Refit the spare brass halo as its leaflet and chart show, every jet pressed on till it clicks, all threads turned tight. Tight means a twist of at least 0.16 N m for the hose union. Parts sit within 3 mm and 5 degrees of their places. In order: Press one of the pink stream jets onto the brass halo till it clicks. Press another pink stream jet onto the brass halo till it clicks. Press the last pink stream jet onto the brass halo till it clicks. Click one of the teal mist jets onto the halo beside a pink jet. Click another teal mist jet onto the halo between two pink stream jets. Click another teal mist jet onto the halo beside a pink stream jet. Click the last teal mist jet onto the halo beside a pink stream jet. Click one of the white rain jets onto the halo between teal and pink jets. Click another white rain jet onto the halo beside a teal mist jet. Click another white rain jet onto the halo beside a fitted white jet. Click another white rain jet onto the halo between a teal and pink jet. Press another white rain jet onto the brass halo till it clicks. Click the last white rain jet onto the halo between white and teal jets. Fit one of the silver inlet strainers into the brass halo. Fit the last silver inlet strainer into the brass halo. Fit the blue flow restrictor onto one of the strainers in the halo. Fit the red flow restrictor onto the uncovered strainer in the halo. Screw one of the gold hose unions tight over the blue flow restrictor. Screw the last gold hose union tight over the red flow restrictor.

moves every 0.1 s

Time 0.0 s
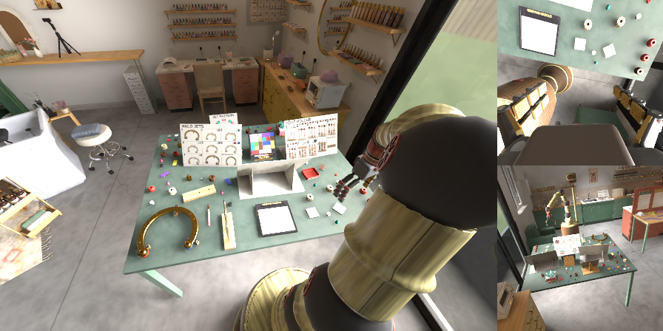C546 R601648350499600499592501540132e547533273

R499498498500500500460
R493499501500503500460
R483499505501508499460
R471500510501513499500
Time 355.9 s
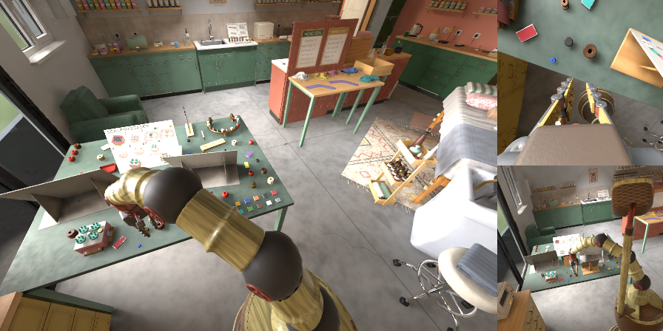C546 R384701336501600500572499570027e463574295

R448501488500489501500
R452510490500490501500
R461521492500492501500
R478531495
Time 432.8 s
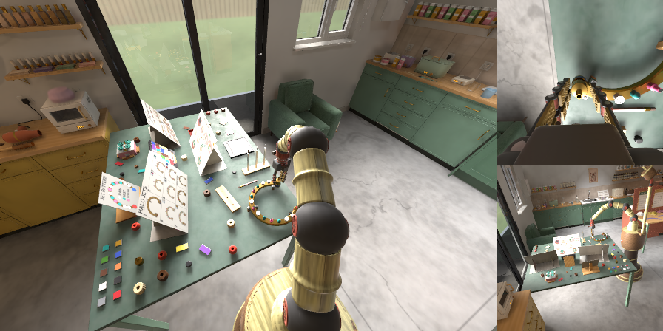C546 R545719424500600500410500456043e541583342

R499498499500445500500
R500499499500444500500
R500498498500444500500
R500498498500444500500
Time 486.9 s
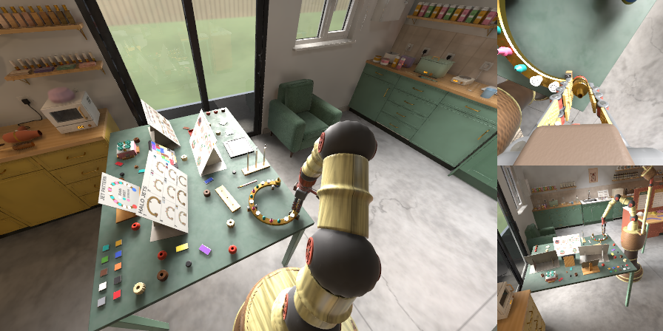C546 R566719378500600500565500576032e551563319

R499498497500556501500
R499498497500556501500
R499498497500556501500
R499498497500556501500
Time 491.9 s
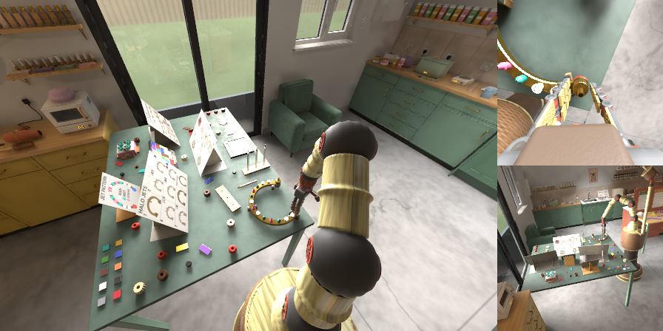C546 R566719378499600500564500576043e552563319

R499498499500444499500
R499498498500444499500
R500498498500444500500
R500499499500445500500
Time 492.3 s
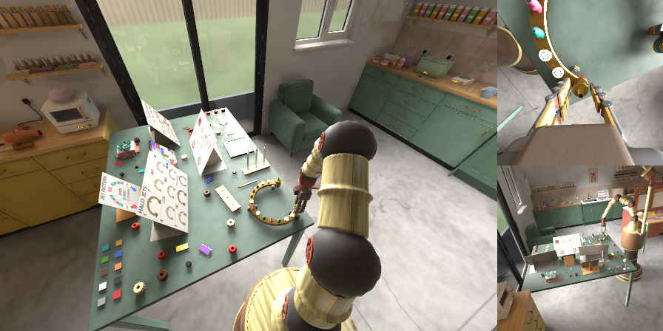C546 R566719378500600500499500600043e552563319

R500499499500445500500
R499498499500444500500
R499498499500448500500
R499498499501467500500
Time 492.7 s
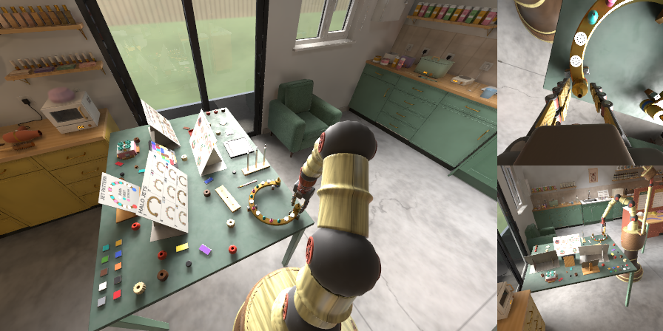C546 R566719378500600499421500562043e552563319

R500498499501487500500
R500498498
R500498498500500500460
R499499499500500500460
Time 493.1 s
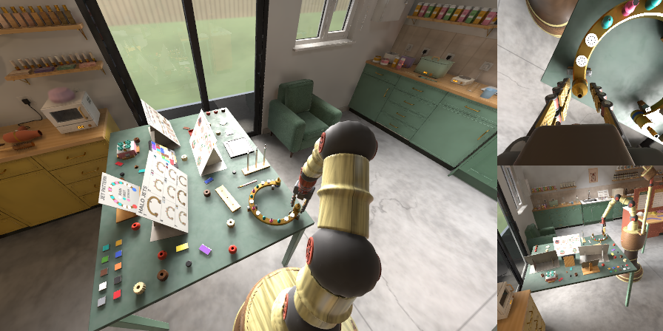C546 R566719378500600500415500552043e552563319

R499498499500500500460
hold
R500498499
R500499499500500500461
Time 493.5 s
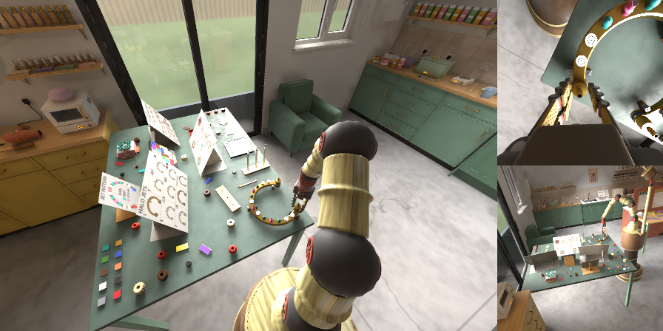C546 R566719378500600500415500552033e552563319

hold
hold
hold
hold
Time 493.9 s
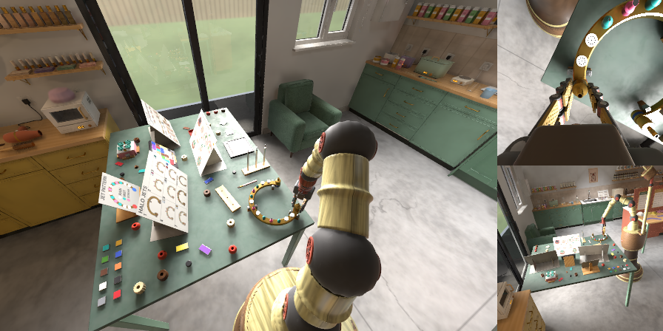C546 R566719378499600500415500552032e552563319

R499499499500504499500
R499499499500523500500
R499499499500543500500
R499499499500554500500
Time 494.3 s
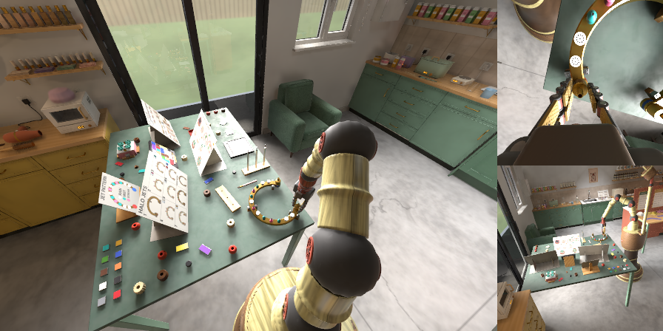C546 R566719378500600500435500576032e552563319

R500499499500556500500
R500499499500556500500
R500499498500556500500
R500499498500556500500
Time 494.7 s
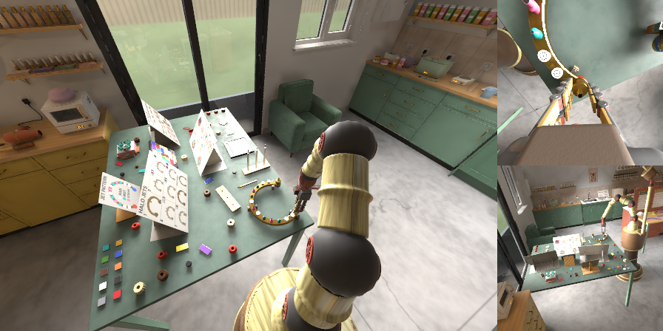C546 R566719378500600500510500599032e552563319

R500499498500556501500
R499499498500556501500
R499499497500556500500
R499499497500556500500
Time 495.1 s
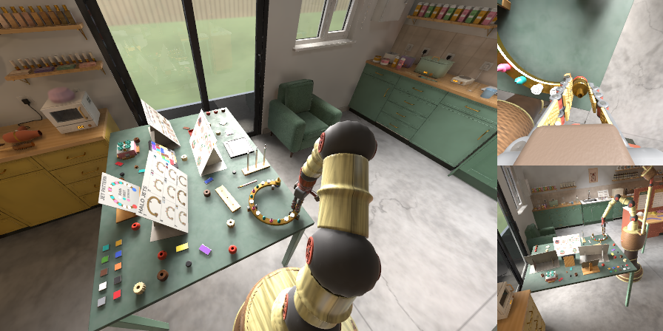C546 R566719378500600500573500569032e551563319

R499499497500556501500
R499499497500556501500
R499499497500556501500
R498499497500556501500
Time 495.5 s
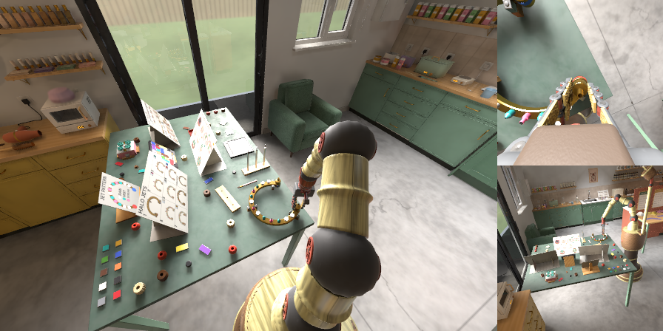C546 R566719378501600500599499484032e551563319

R498499497500556501500
R498499497500556501500
R498499497501556501500
R497499497501556501500
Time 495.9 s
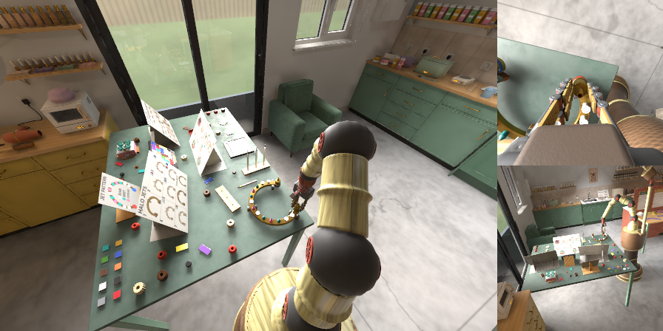C546 R566719378501600500556499417032e551563319

R497499498501556501500
R497499498501556502500
R497499498501556502500
R497499498502556501500
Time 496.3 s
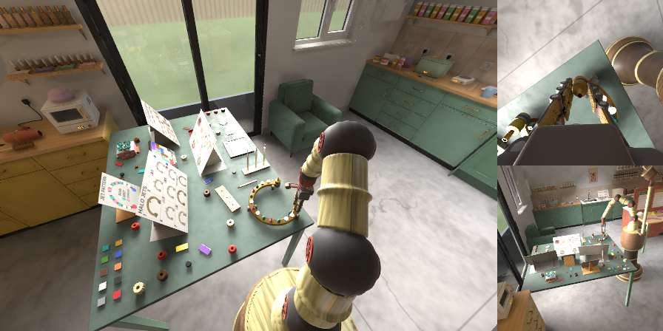C546 R566719378500600499479499402032e551564319

R497498499502556500500
R497498499502556500500
R498498499502556500500
R498498499502556500500
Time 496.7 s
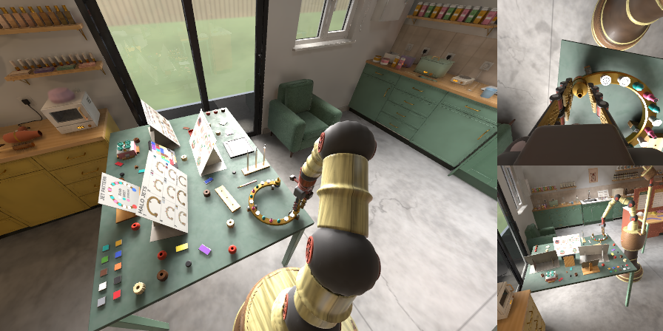C546 R566719377500600499414499448032e551564319

R498498499501553500500
R498498499501534500500
hold
hold
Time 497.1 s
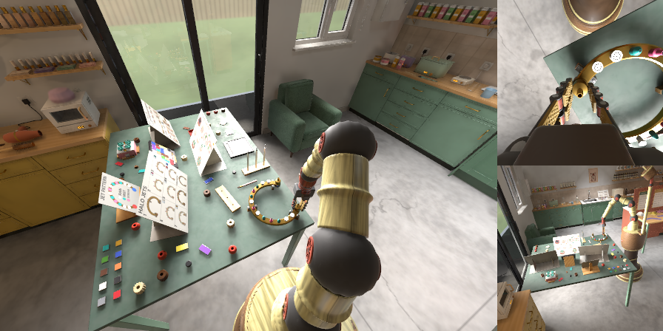C546 R566719377500600500400499496032e551564319

hold
R498498499501500500511
hold
hold
hold
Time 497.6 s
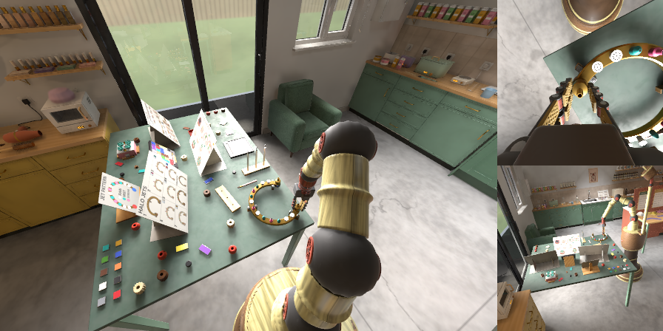C546 R566719377499600500400499497034e551564319

hold
hold
R501498499500488499500
R501498499500467499500
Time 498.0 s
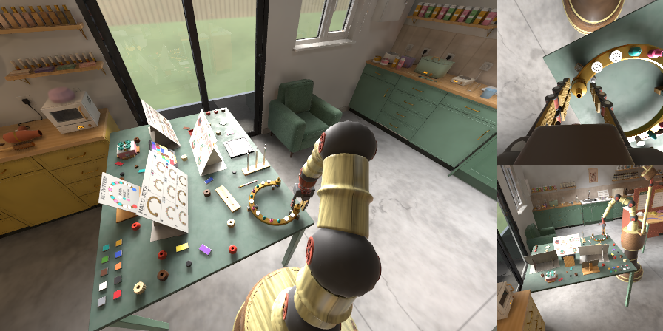C546 R566719378500600500400500490043e552563319

R500499499500451500500
R499499499500446500500
R499498499500446500500
R499498499500446499500
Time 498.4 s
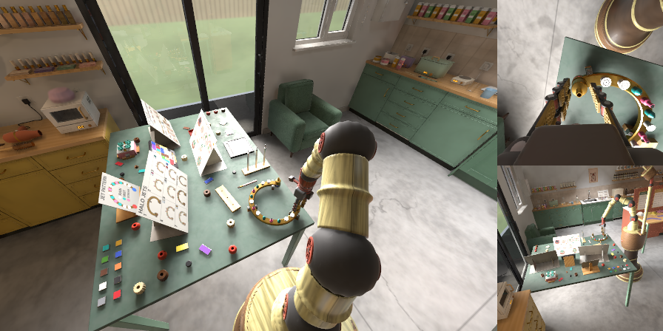C546 R566719378500600500433500426043e552564319

R500498499500445499500
R500498499500445500500
R500498499500446500500
R500498498500446500500
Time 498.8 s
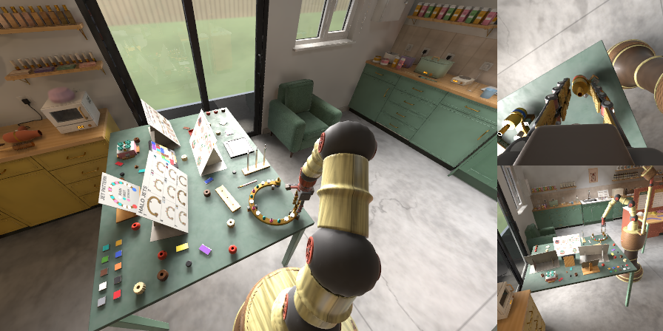C546 R566719378500600500506500400043e552564319

R499498498500445500500
R499498499500445500500
R500499499500446499500
R500499499500446499500
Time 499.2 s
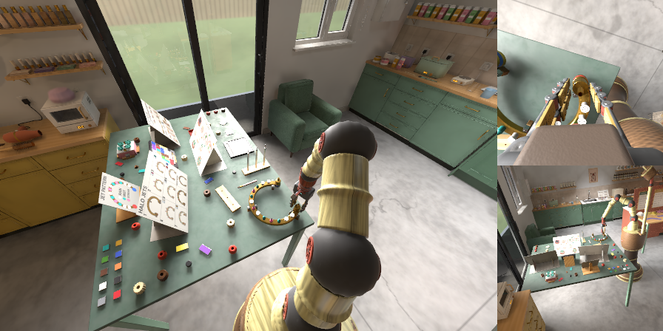C546 R566719378500600500575500434043e552564319

R499498499500445500500
R499498499500445500500
R500498499500446499500
R500498498500446499500
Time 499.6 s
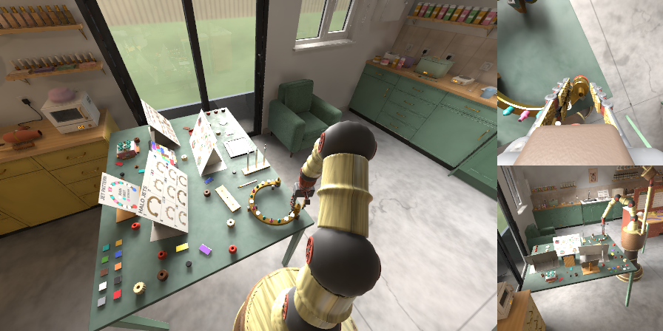C546 R566719378500600500600500498043e552564319

R500498499500457500500
R500499499500478500500
hold
R499498498
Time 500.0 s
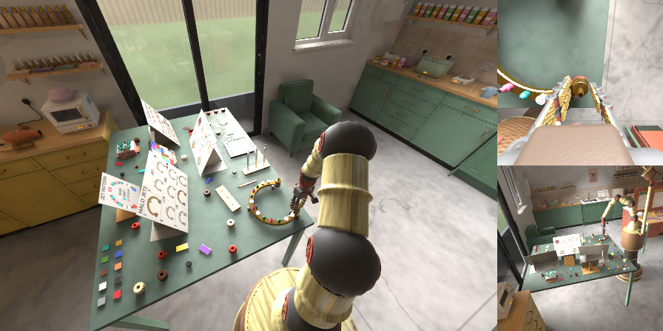C546 R566719378500600500589500545043e552564319

R499498498500501500460
R499498499500500500460
R500498499500500500460
R500498499
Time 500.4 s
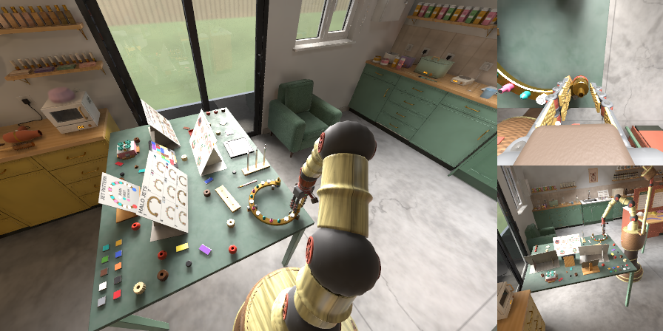C546 R566719378500600500589500545041e552564319

R500498499501500500460
hold
R498498498
hold
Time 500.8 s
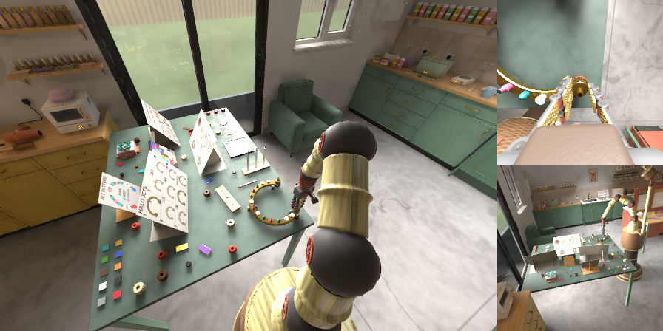C546 R566719378500600500589500545032e551564319

hold
hold
R498498498500511500500
R498498498500530501500
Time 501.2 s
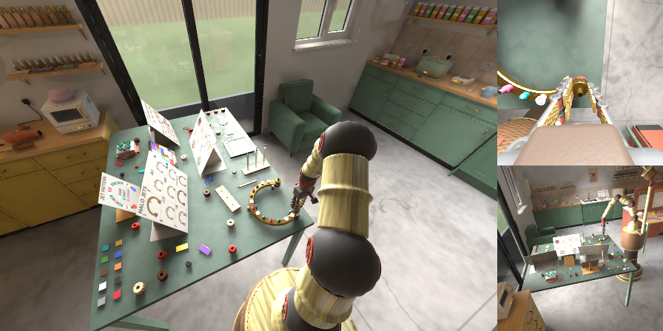C546 R566719378500600500592500540032e551563319

R498498498500544501500
R498498498500549501500
R498498498500550501500
R498498498500551501500
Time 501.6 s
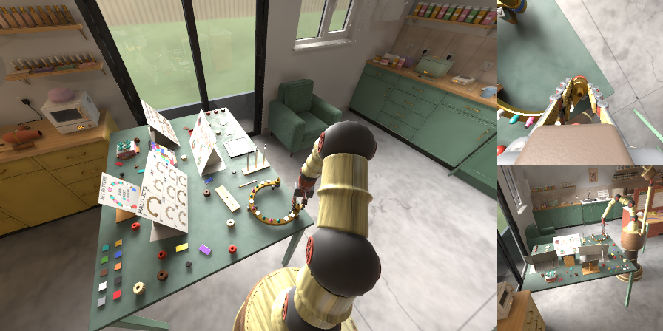C546 R566719378501600500597499475032e551564319

R498498498500551501500
R498498498501550501500
R498498498501550501500
R498498498501550501500
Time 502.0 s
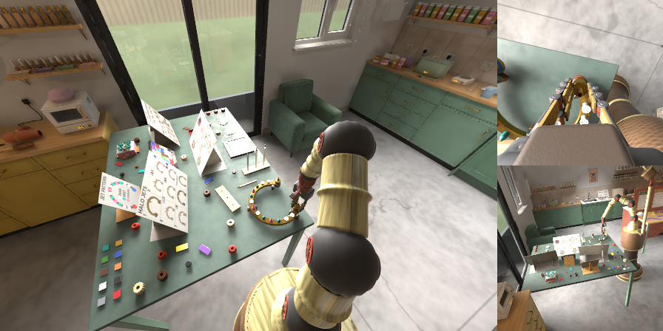C546 R566719378501600500563499423032e551564319

R498498498501550501500
R498498498501550501500
R498498498501551501500
R498498499502552501500
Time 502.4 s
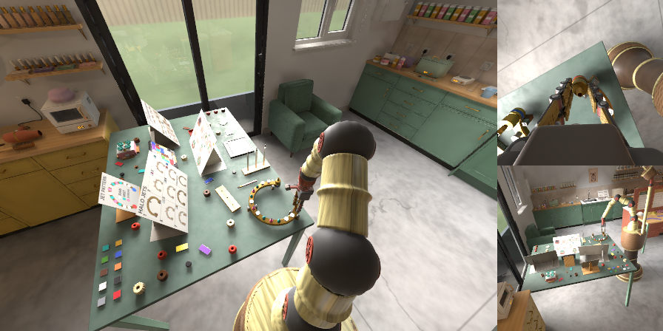C546 R566719378500600499489499401032e551564319

R499499498501541501500
R499498498500523500500
hold
R499499498501503500500
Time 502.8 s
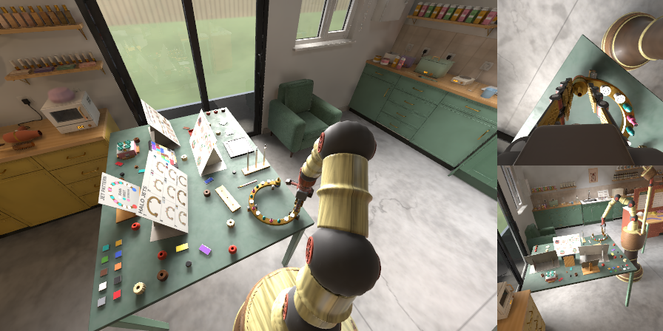C546 R566719377500600499455500411032e551564319

hold
hold
R499499498501502500515
hold
hold
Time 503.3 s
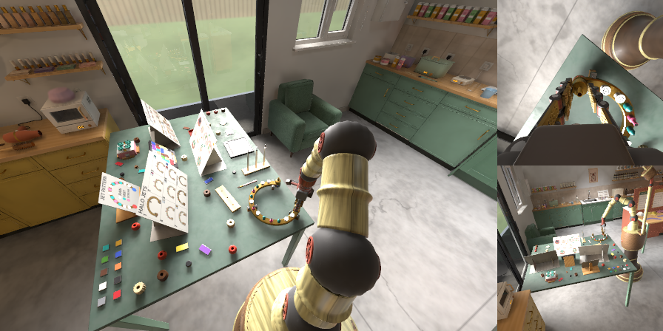C546 R566719378500600500454500411034e551564319

hold
hold
hold
R500491499500500500500
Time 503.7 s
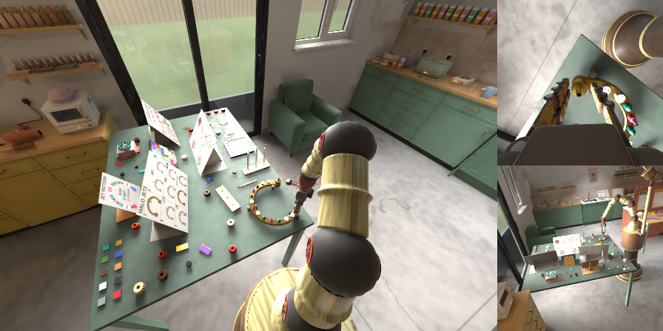C546 R566719378500600500453500412047e552564319

R500480499
R500469499
R499463498
R499457499
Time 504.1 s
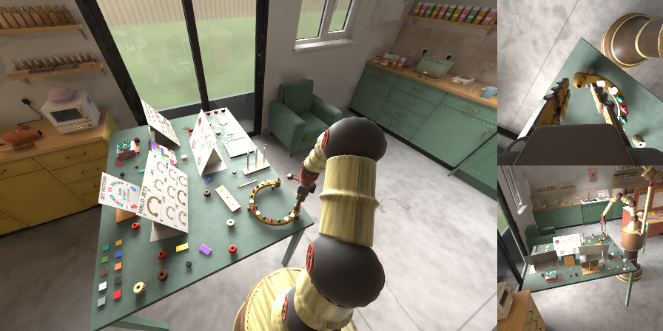C546 R566709377500600500454500411047e550557313

R500449499
R500447499
R500451499
R500462499
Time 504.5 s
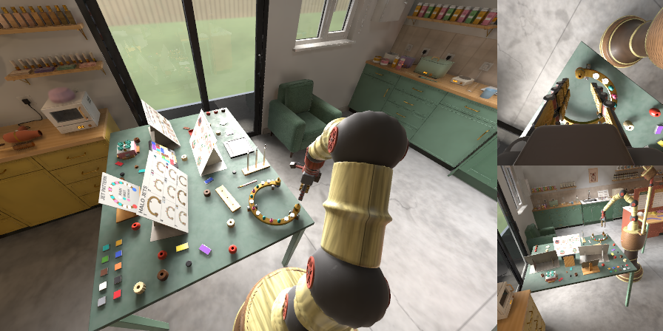C546 R566686378500600501454501411047e547548302

R500473499
R500482500
R499489499
R499493499
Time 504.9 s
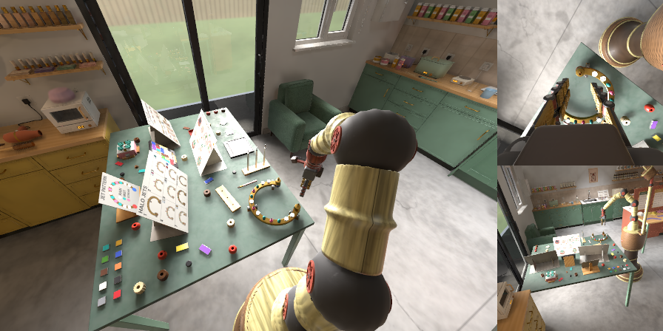C546 R566680378500600500454500411047e546545298

hold
hold
hold
hold
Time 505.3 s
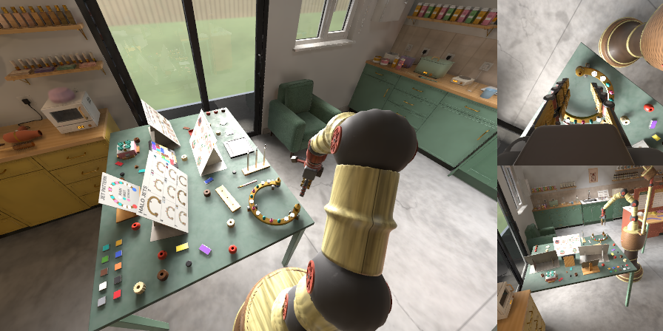C546 R566680378500600500454500411047e546545298

hold
hold
hold
hold
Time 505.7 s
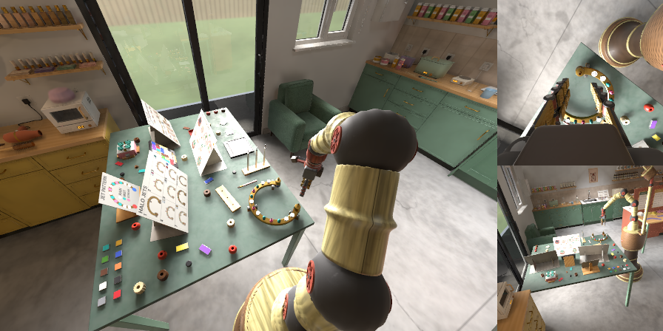C546 R566680378500600500454500411047e546545298

done
